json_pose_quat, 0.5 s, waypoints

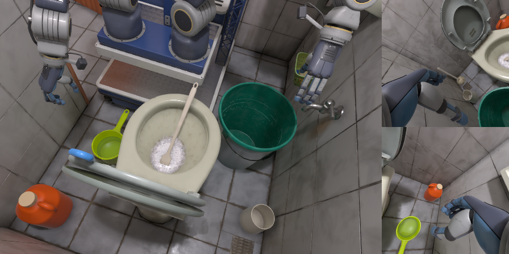R 592 -126 551, -18 20 -96, 83 -50 -26, 40, tips 13 15 104, 18 65 105, 3 69 105, -10 67 102. L 426 492 701, 0 0 -100, -100 0 0, 81, tips 13 10 103, 18 -89 104, 3 -89 105, -11 -90 102. Camera 900 291 1165, -48 -6 -88, -30 95 10
{"right": {"position": [0.592, -0.126, 0.551], "rotation": [0.132, -0.865, -0.482, 0.031], "gripper": 0.040, "thumb": [0.013, 0.015, 0.104], "index": [0.018, 0.065, 0.105], "middle": [0.003, 0.069, 0.105], "ring": [-0.010, 0.067, 0.102]}, "left": {"position": [0.426, 0.492, 0.701], "rotation": [0.001, 0.707, -0.707, 0.000], "gripper": 0.081, "thumb": [0.013, 0.010, 0.103], "index": [0.018, -0.089, 0.104], "middle": [0.003, -0.089, 0.105], "ring": [-0.011, -0.090, 0.102]}}

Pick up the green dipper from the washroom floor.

{"right": {"position": [0.582, -0.180, 0.419], "rotation": [0.212, -0.949, -0.231, 0.006], "gripper": 0.042, "thumb": [0.013, 0.011, 0.105], "index": [0.018, 0.067, 0.104], "middle": [0.003, 0.067, 0.105]}}
